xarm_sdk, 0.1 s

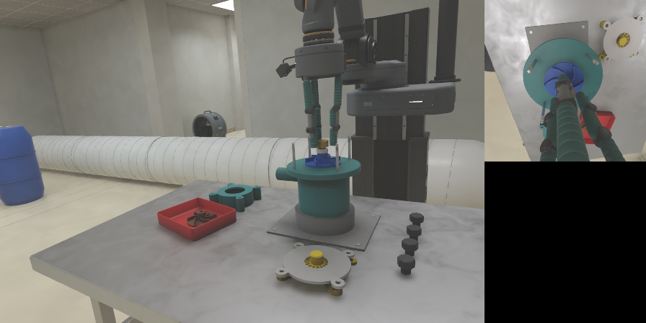R 521 -48 968, -1 0 -100, 80 60 -1, 35. Camera 1204 192 1104, -81 -54 -23, -54 84 -9
arm.set_servo_cartesian([520.7, -48.0, 968.2, -179.6, 0.0, 127.2])
arm.set_gripper_position(231)

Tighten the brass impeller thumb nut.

arm.set_servo_cartesian([520.7, -48.0, 968.2, -179.6, 0.0, 125.2])
arm.set_gripper_position(118)
